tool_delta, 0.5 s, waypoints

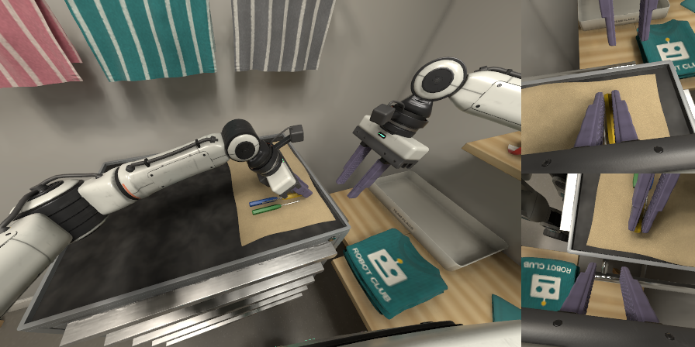R 227 344 295, -25 97 -7, -28 0 96, 39. L 124 378 311, 62 76 18, 28 0 -96, 13. Base. Head -8 45. Camera 1374, 0 71 71, 100 0 0

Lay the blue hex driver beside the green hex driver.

R500500500 L491499510501499499515 B500500500 E500499
